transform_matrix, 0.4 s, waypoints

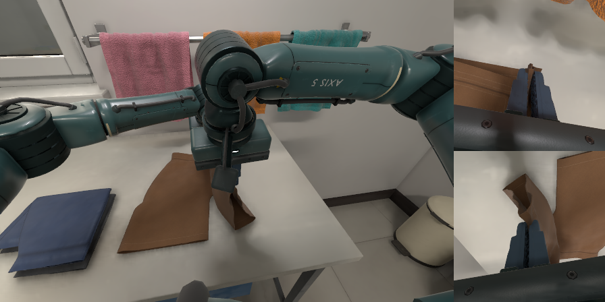R 354 -59 944, 20 -7 -98, 0 100 -7, 2. L 629 -43 870, 57 -7 -82, -3 -100 7, 7. Base. Camera 115 -14 1193, 79 -12 -60, -15 -99 0
right matrix: -0.980 -0.002 0.200 0.354 -0.016 0.997 -0.071 -0.059 -0.199 -0.073 -0.977 0.944; gripper: 0.002
left matrix: 0.821 -0.027 0.570 0.629 0.016 -0.997 -0.070 -0.043 0.570 0.067 -0.819 0.870; gripper: 0.007
base: 0.000 0.000 0.000

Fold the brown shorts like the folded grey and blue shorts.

right matrix: -0.981 0.003 0.195 0.353 -0.017 0.995 -0.098 -0.030 -0.194 -0.100 -0.976 0.948
left matrix: 0.820 -0.051 0.571 0.629 0.010 -0.995 -0.103 -0.028 0.573 0.090 -0.815 0.872
